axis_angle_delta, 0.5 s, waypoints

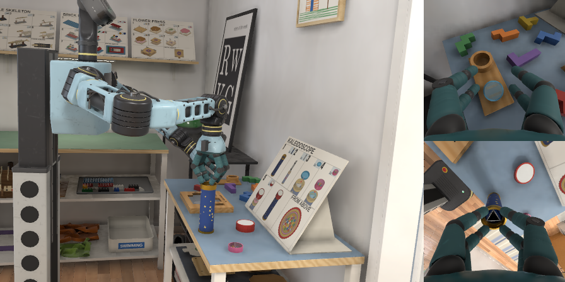R 450 -253 165, 1 0 -100, 84 -54 1, 18, tips 19 -17 131, 19 17 131, -19 17 131, -19 -17 131. L 552 313 54, 74 -30 -59, -38 -93 0, 54, tips 19 35 131, 19 -35 131, -19 -35 131, -19 35 131. Camera 280 -1559 501, 13 98 -17, 99 -12 5

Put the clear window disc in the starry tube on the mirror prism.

right position: 0.0 0.0 0.0; gripper: 1.8; thumb: 0.0 0.0 0.0; index: 0.0 0.1 0.0; middle: 0.0 0.0 0.0; ring: 0.0 0.0 0.0
left position: 0.0 0.1 -1.5; rotation: 0.18 -0.04 0.98 0.2; gripper: 4.8; thumb: 0.0 -0.5 0.0; index: 0.0 0.5 0.0; middle: 0.0 0.5 0.0; ring: 0.0 -0.5 0.0
